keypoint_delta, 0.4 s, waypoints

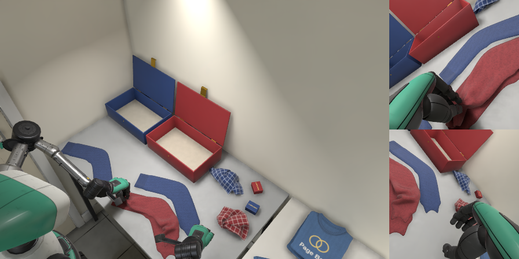R -7 1072 445, 0 100 -1, 34 1 94, 40, tips 15 19 124, 21 74 125, 4 74 125, -12 74 122, -28 77 109. L -319 1168 697, 0 100 1, -56 0 -83, 0, tips 15 -38 125, 22 -52 126, 1 -50 126, -12 -47 122, -28 -49 109. Base. Camera 1205, -1 73 69, 100 1 0

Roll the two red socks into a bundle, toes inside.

R460513501510500492486501507t499499500i500501500m500500499r500500500l500500500 Lt504464481i497521490m503510495r500499500l500499500
